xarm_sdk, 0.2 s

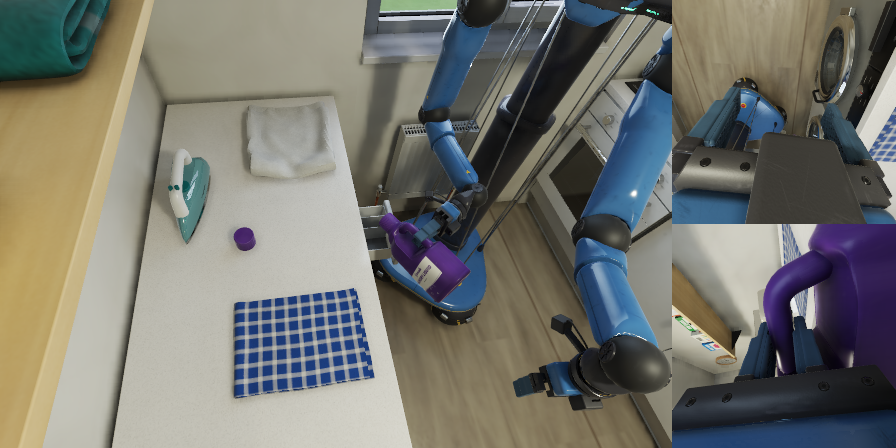R 471 -52 84, 96 -26 -11, -12 0 -99, 24. L 679 317 185, 0 0 -100, 61 -79 0, 94. Camera 1021 21 907, -46 -29 -84, -59 80 5
right.set_servo_cartesian([471.5, -52.1, 84.0, -96.6, -1.5, -104.8])
right.set_gripper_position(216)
left.set_servo_cartesian([678.9, 316.5, 184.6, 180.0, -0.2, 37.9])
left.set_gripper_position(850)

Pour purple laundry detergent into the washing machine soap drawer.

right.set_servo_cartesian([471.0, -51.7, 86.0, -96.4, -0.8, -104.9])
right.set_gripper_position(13)
left.set_servo_cartesian([678.3, 316.5, 185.0, 179.9, -0.2, 37.9])
